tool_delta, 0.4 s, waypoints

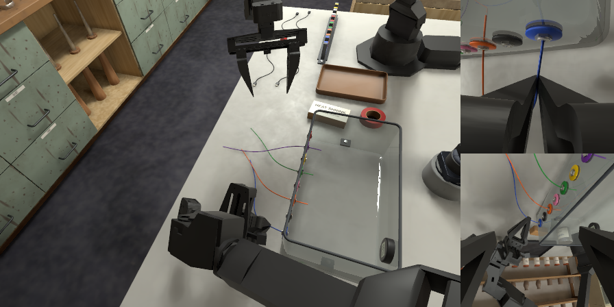R 50 367 441, 4 74 -67, 100 -5 0, 66. L 25 515 218, 58 73 37, -27 60 -75, 1. Camera 561, -6 79 61, 100 8 0

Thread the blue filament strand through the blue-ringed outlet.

L513501502500500500499
